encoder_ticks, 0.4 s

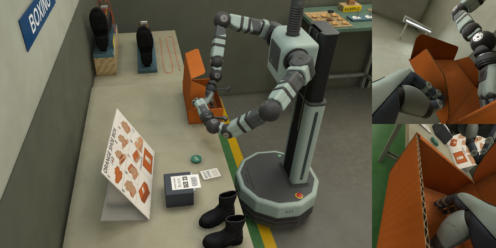R joints 110 7 34 105 7 20 -48, 471 13 792, 2 2 -100, 68 73 2, 81, tips 12 -11 102, 17 89 104, 3 93 104, -11 90 102. L joints 71 48 66 78 -46 -42 -81, 531 111 910, 17 -86 -48, -26 43 -86, 0, tips 11 -33 103, 18 -38 104, 4 -42 105, -10 -42 102. Torso joints 699. Base. Camera 747 1627 1890, -8 -81 -58, -99 11 -1
3295,2125,2437,3244,2123,2274,1498,81,12,-11,102,17,89,104,3,93,104,-11,90,102,2855,2595,2795,2934,1526,1567,1126,0,11,-33,103,18,-38,104,4,-42,105,-10,-42,102,699,0,0,2048

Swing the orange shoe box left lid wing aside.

3280,2121,2432,3232,2123,2268,1496,74,14,-6,103,17,89,105,3,84,107,-11,89,102,2893,2624,2725,3150,1536,1880,913,0,12,-36,102,19,-41,105,3,-42,105,-10,-43,102,698,0,0,2048
